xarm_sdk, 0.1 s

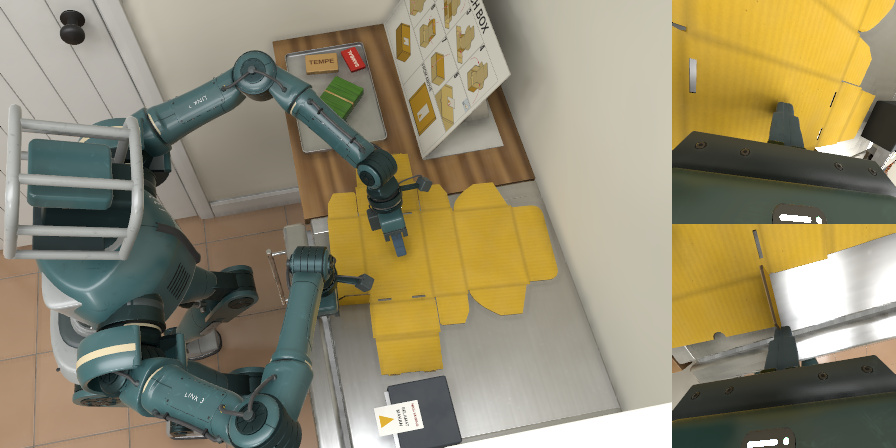R 407 -122 39, 13 -1 -99, -9 -100 -1, 0. L 570 -25 16, 16 -47 -87, -6 -88 46, 0. Base. Camera 373 -557 1262, 5 44 -89, 98 -18 -3
right.set_servo_cartesian([406.8, -122.0, 39.4, -179.6, -7.7, -5.3])
right.set_gripper_position(0)
left.set_servo_cartesian([570.4, -25.5, 16.2, 152.0, -9.9, 1.4])
left.set_gripper_position(0)
base.move(0.0, 0.0, 0.0)

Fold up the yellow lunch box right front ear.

right.set_servo_cartesian([425.8, -122.0, 56.4, -179.6, -7.9, -5.6])
left.set_servo_cartesian([568.7, -27.9, -4.6, 152.9, -9.1, 0.9])
left.set_gripper_position(3)
